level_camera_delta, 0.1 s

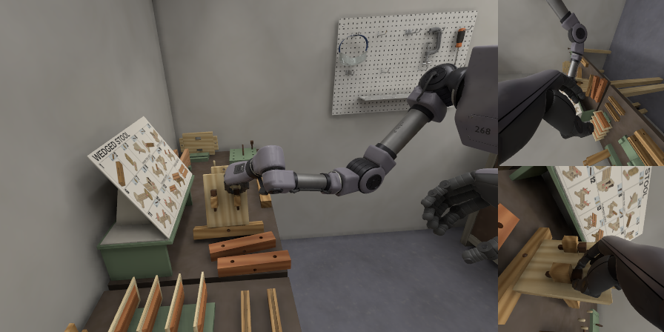R -68 446 806, -5 82 58, -99 -13 9, 5, tips 14 32 124, 22 60 125, 5 45 63, -12 43 56, -28 40 51. L 286 267 307, -71 71 -3, 0 -3 -100, 50, tips 15 -14 124, 23 -79 125, 5 -79 125, -14 -79 121, -35 -80 109. Base. Camera 1416, -2 40 91, 100 5 0

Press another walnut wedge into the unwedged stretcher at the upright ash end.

R500500500500500500495t505519494i498481492r500500500l500500500 L500500500500500500499t500500500i500500500m500501500r500500500l500500500 B500500500
